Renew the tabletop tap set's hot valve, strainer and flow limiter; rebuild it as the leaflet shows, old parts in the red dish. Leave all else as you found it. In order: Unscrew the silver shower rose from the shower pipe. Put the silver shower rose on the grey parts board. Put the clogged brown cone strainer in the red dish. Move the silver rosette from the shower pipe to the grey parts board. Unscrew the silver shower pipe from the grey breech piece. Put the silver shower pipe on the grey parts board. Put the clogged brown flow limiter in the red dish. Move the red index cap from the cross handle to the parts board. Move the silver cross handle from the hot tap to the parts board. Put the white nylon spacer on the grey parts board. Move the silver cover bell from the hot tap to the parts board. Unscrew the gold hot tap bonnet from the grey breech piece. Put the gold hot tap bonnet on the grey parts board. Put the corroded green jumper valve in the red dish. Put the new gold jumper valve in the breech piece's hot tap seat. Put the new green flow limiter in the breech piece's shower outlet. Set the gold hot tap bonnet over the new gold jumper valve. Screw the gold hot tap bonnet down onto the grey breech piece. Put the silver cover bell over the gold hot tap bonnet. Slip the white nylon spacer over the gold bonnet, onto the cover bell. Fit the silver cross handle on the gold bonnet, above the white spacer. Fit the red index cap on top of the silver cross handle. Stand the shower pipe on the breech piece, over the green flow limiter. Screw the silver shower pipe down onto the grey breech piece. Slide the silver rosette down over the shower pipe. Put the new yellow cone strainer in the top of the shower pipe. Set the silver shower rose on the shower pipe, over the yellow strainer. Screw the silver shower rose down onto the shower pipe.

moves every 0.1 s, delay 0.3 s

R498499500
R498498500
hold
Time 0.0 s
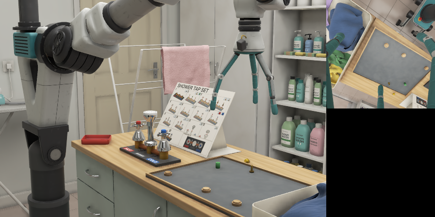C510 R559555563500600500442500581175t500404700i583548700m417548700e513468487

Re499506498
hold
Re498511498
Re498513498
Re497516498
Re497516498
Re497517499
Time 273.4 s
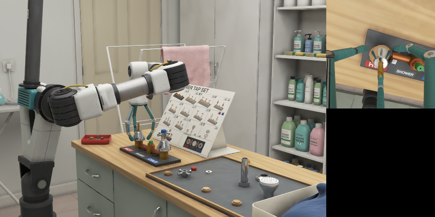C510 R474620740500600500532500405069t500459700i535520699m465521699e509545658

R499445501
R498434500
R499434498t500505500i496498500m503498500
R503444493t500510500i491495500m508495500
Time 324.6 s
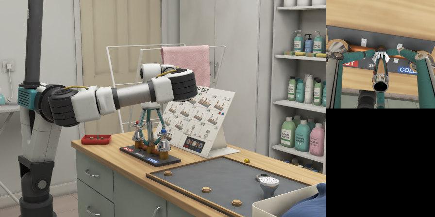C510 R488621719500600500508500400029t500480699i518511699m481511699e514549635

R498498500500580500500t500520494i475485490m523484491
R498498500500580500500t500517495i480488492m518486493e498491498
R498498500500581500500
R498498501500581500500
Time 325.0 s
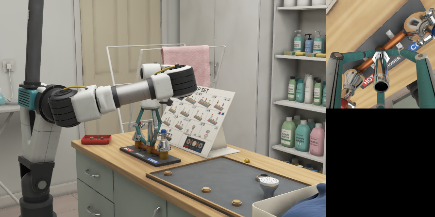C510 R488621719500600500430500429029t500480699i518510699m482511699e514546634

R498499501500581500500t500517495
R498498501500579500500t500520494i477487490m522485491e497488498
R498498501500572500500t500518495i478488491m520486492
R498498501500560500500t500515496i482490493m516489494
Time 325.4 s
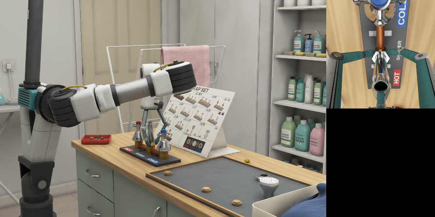C510 R488621719500600500400500508029t500479699i518510699m481511699e513543634

R498499501500541500500t500505498i494497498m505496498
Rt500500499i501500500m500501500
Rt500499500i501501500m499501500
R499498500t500499500i501502500m498501500
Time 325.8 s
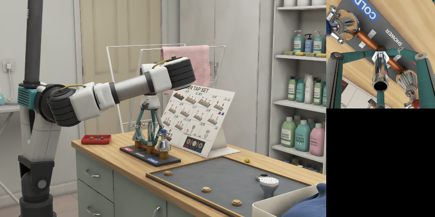C510 R488621719500600500432500573030t500479699i519510699m481511699e512539634

Rt500499500i501502500m498501500
Rt500495500i505503500m495503500
Rt500494500i505503500
hold
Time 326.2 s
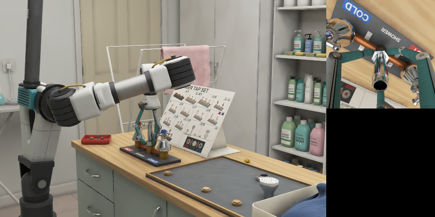C510 R488621719500600500442500581035t500476699i521511699m480512699e512538634

R499499500500496500500m498500500
R499499500500478500500
R499499500500457500500
R498499500500438500500e503511498
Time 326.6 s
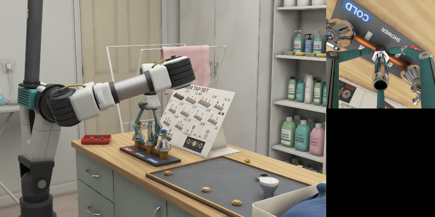C510 R488621719500600500442500581046t500470699i526514699m475515699e512538634

R498499501500427500500
R498499500500422500500
R499499500500420500500e503512500
R499499500500419500500
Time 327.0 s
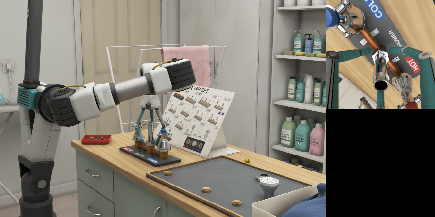C510 R488621719500600500418500557047t500470699i526514699m474514699e512540634

R498499500501418499500
R498500500501418499500e502510500
R498499501501418500500
R499499500500419500500
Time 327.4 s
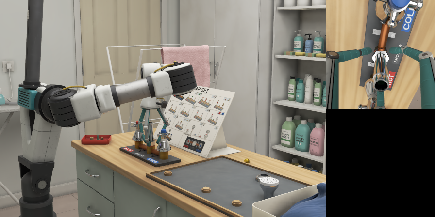C510 R488621719499600500406499466047t500470699i526514699m474514699e513544634

R499499501500419500500
R499499500500419500500e502509499
R498499500500419500500
R498499500500419500500
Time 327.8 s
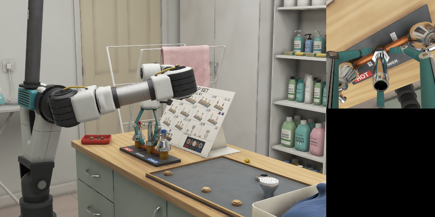C510 R488621719499600500467500406047t500470699i526514699m474514699e514547634

R498499500500418500500
R499499500501418500500e501508499
R499499500501418500500
R499499500501419500500
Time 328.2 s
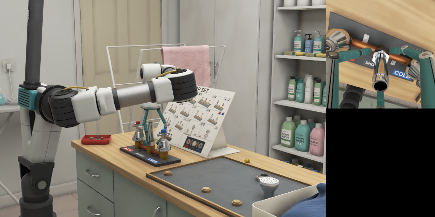C510 R488621719500600499550500414047t500470699i526514699m474514699e514549635

R498499500500419500500
R498499500500419500500e501507499
R498499501500419500500
R499498501500419500500
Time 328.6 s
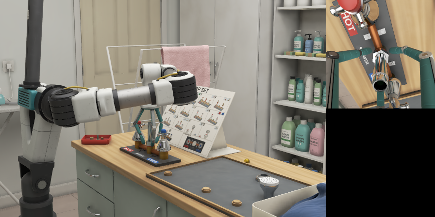C510 R488621719500600500596500473047t500470699i526514699m474514699e515552635

R499499500500421500500t500502500i498499500m502500500
R499499500500436500500t500504500i496498500m504498500
R498499500500454500500t500504500i496498500e501503497
R498498500500474499500t500504500i496498500m503498500
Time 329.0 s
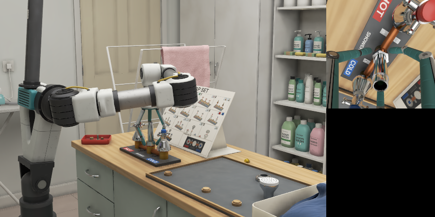C510 R488621719500600500576500565047t500470699i526514699m474514699e515554635

Rt500504500i496498500m503498500
Rt500504500i496498500m503498500
R499499501500499500500t500504500i496498500m503498500
Rt500499500i500501500m499501500
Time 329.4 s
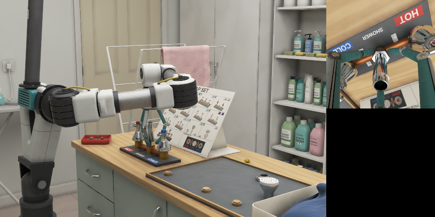C510 R488621719500600500536500593036t500475699i521512699m479512699e515555635

Rt500508497i489494496m510495497
R499499500500503500500t500517494i478487491m521488492
R498499500500515500500t500524492i470483487m528484488
R498499500500531500500
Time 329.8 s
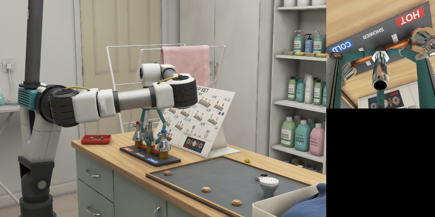C510 R488621719500600500534500594033t500477700i520511700m480511699e515555636

R498499500500550500500t500515496i479488493m518488494
R499499501500565500500e500496496
R499499501500575500500
R499499500500579500500
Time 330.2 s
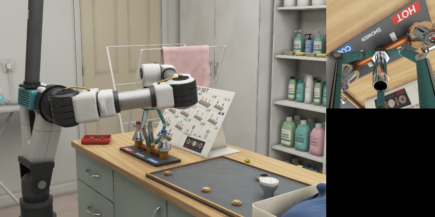C510 R488621719500600500545500589029t500479698i518510699m482511698e515555635

R498499500500580500500
R498499500500581500500t500516495i479488492m520488492e499493497
R498499500500581500500
R498499500500581500500t500515495i480488492m518488493
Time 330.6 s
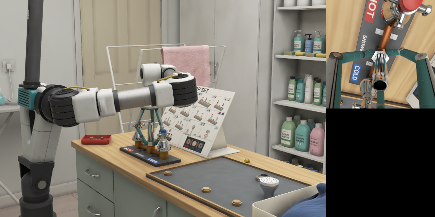C510 R488621719500600500597500526030t500479699i518510699m482511699e515554635

R498499500500581500500
R499499501499581500500t500515496e499492498
R499499501499581500500
R499499501500581500500t500516495i478488491m520487492
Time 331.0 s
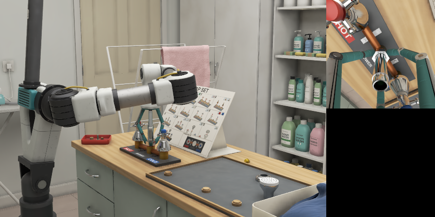C510 R488621719500600500582500443030t500479698i518510699m482511699e515551635

R498499500500581500500t500515496i480489492m518488493
R498499500500581500500t500516495i478487491m520487492e499493496
R498499500500581500500t500518494i476485490m523485491
R498499501500581500500t500515496i480488492m518488493
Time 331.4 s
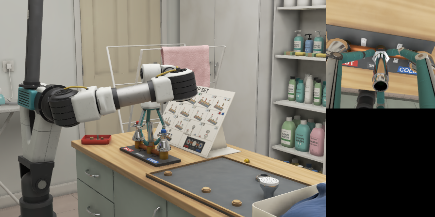C510 R488621719500600500509500400029t500479698i518511699m482511699e514549635

R499499501500581500500e498490497
R499499501499581500500t500516495i478488491m519487492
R499499501499581500500t500517495i476487491m521486492
R499499500500581500500
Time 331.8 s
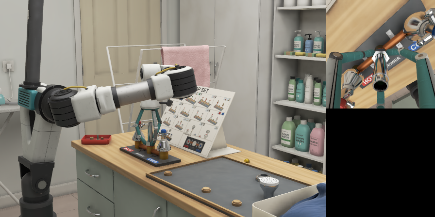C510 R488621719500600500430500428029t500479698i518510699m482511699e514546634

R499499500500581500500t500516495i478488491m519487492
R498499500500579500500t500518494i475486490m522485491
R499499501500572500500t500515496i479489492m518487493e497489498
R499499501500561500500t500512497i483491494m515490495
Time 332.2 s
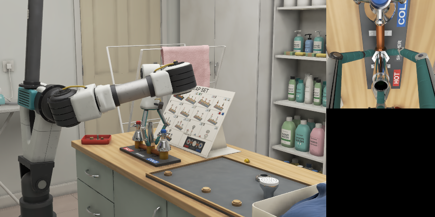C510 R488621719500600500400500507029t500479698i518510699m482511699e513543634

R499499500500541500500t500504499i494497498m505497498
R499499500t500499500i501500500m500501500
R499499500500509500500i501501500m499501500
Rt500499500i501501500m498500500
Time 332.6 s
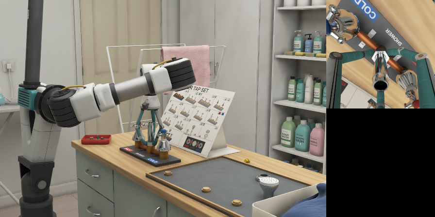C510 R488621719500600500432500573030t500478699i519510699m482511699e512540634

R498499500t500498500i501502500m498500500
Rt500495500i505504500m495502500
Rt500494500m495503500
hold
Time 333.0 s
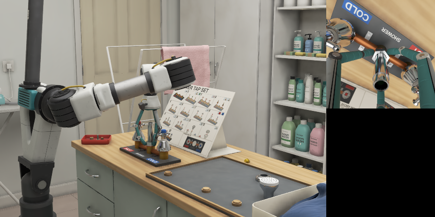C510 R488621719500600501442500581034t500476699i521511699m480512699e512539634

R499499500500497500500
R499499500500479500500t500500501m499500501
R499499500500459500500
R498499500500440500500
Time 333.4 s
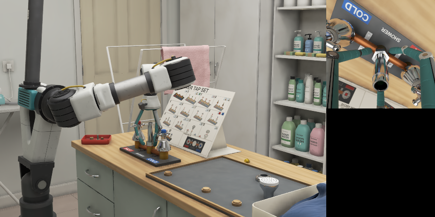C510 R488621719500600500442500581046t500470699i526515699m475515699e512539634

R498499501500430499500e503511501
R498499501500425499500
R499499501500423499500e502508500
R499499500500422500500
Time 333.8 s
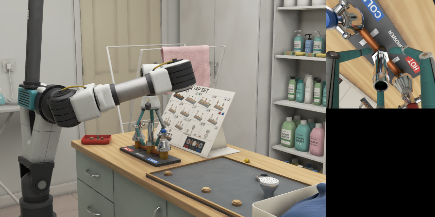C510 R488621719499600500413499550047t500470700i526515699m474515700e513541634

R499498500500422500500
R498499500500422500500
R498499500500422500500
R498499500500422500500e502509499
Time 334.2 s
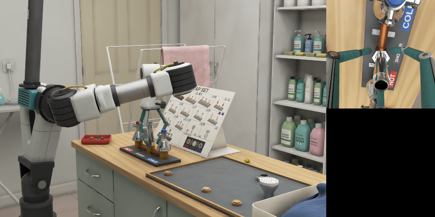C510 R488621719500600500402500481047t500470700i526515699m474515700e513543634

R499499500500422500500
R499499500501422500500
R499499501501422500500
R499499500501422500500e502509497
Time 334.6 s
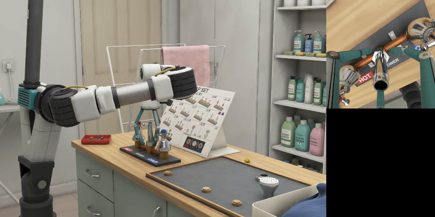C510 R488621719499600500458499409047t500470700i526515699m474515700e514547635

R498499500500422499500
R498499500500422499500
R498499501500421500500
R499499500500422500500e501507499
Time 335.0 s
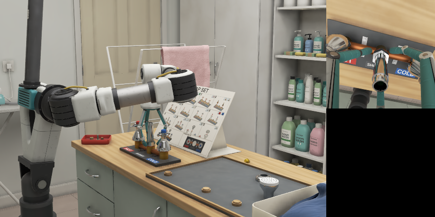C510 R488621719499600500539500408047t500470700i526515699m474515700e514550635

R499499500500424500500t500504500i498499500m503498500
R498499500500439500500t500506500i496498500m505497500
R498499500500456500500t500506500m505497500
R499499501500475500500t500506500i496498500m505497500
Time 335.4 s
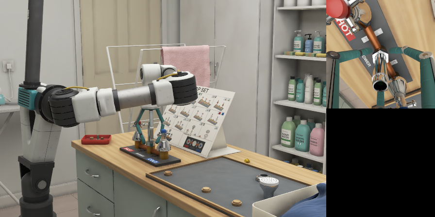C510 R488621719500600500595500468047t500471700i526515699m474515700e515552635

Rt500506500i496497500m505497500
Rt500501499i496497500m501500499
R499499500t500500499i496498500m501500499
Rt500507498i495497499m507497498
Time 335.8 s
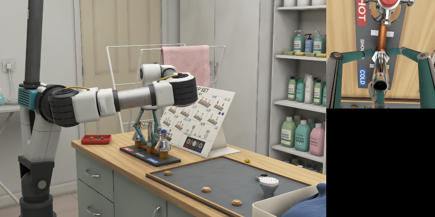C510 R488621719500600500599500515034t500478700i521512699m480511700e515553635

Rt500516496i486492495m518490495
R498499500500503500500t500521494i480489492m523487492
R499499500500515500500t500519494i480488492
R499499500500531500500m521486492
R499498500500550500500e499495499
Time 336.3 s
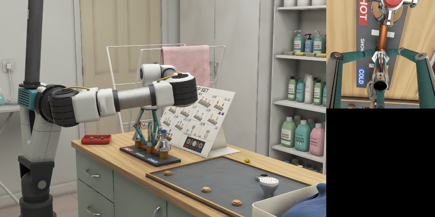C510 R488621719500600500598500517031t500479699i519511700m481511700e515553635

R499498501500564500500
R499499501500573500500
R499499500500578500500t500519494i478488491m522484491e499493497
R499499500500579500500t500518494i480489492m521485492
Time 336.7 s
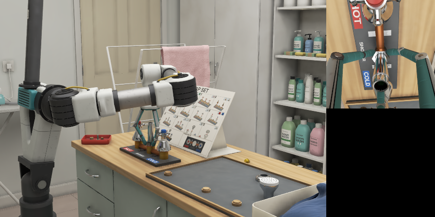C510 R488621719500600500600500492029t500480699i519510699m482511699e515553635

R499498500500580500500
R499499500499580500500
R499499500499580500500e499492497
R498499500499580500500
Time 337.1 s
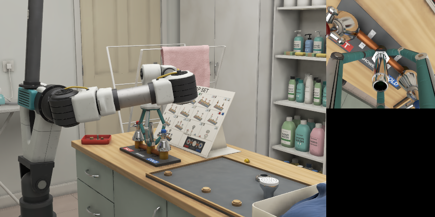C510 R488621719500600500563500423029t500479699i518510699m481511700e515551635

R498498500500580499500
R498498500500580499500
R498498500500580500500i479489492m520484492e498491498
R498498500500580500500t500518495
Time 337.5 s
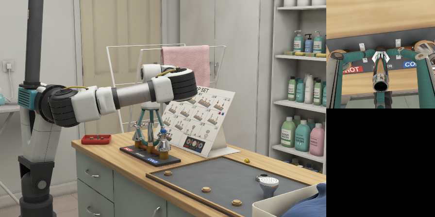C510 R488622719499600500483500401029t500480699i518511699m481511700e514548635

R498498500500580500500
R498499500500580500500e498490498
R498499501500578500500
R498499501500572500500
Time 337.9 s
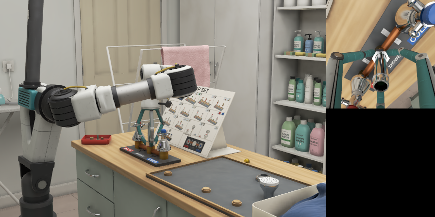C510 R488622719500600500414500449029t500480699i518511699m481511700e514545634

R498498501500563500500
R498498501500550500500t500521493i476487490m523483490
R499498501500538500500t500523492i473486489m525481489
R499498501500526500500t500525491i470485487m527479487
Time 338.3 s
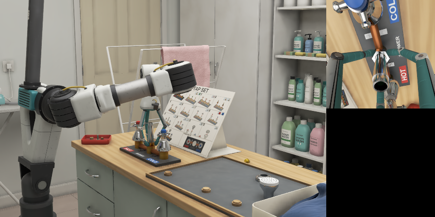C510 R488622719500600500402500520029t500479699i518511699m481510700e513542634

R498498500500518500500i469486487m526478487
Ri468487487m525477487
Ri468488487m524476488
R498498500
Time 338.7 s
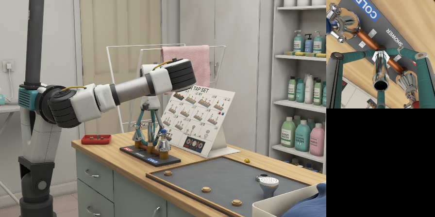C510 R488622719500600500428500569029t500479699i520509699m483512699e512540634

Ri467489487m524475488
hold
R498498500500501500500m523474487
Rt500519494i475491491m519483491
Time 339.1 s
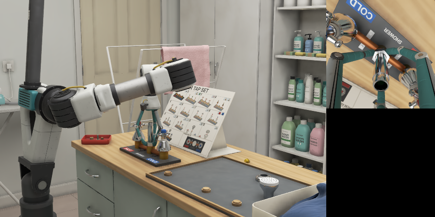C510 R488622719500600500434500575029t500479699i520508699m483512699e512540634

Rt500506499i491497498m506493498
Rt500499500i501500500m499500500
Rt500499500i501501500m499500500
Rt500499500i501501500m499501500
Rt500499500i501501500m498501500
Rt500495500i504503500m494502500
Rt500493500i504505500m493502500
hold
Rt500498500
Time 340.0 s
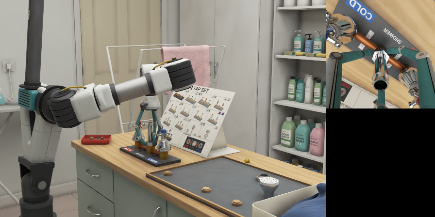C510 R488621719500600500435500576035t500476700i522509700m481514700e512540634

R499498500i500501500
R499493500e499497498
R499485500e498493497
R498469500e496486496
